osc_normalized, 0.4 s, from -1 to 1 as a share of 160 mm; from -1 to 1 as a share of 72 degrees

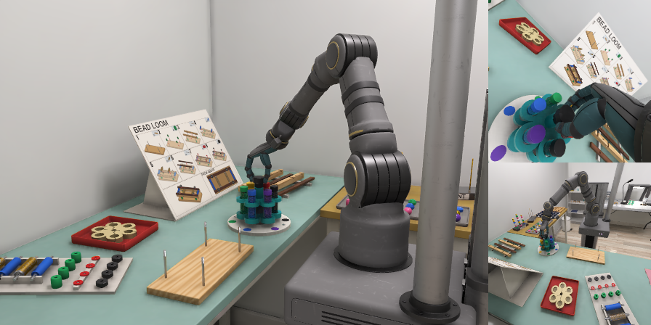R 443 -307 138, -1 0 -100, 99 -16 -1, 29, tips 12 19 104, 18 60 105, 3 60 105. Base. Camera -102 894 501, 43 -87 -23, -90 -44 -1

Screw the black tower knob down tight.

[0.007, 0.004, -0.003, 0.005, -0.002, -0.465, 0.65, 0.000, 0.000, 0.000, 0.000, 0.000, 0.000, 0.000, 0.000, 0.000, 0.000, 0.000, 0.000]
